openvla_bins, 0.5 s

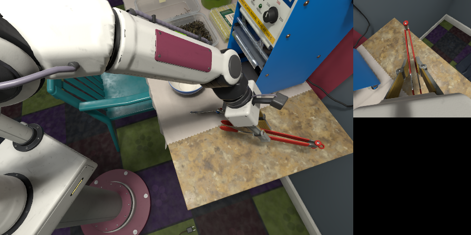R 255 43 544, 62 50 60, -29 86 -43, 23. Camera 638, -8 -43 -90

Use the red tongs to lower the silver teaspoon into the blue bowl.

94 60 131 120 154 74 39
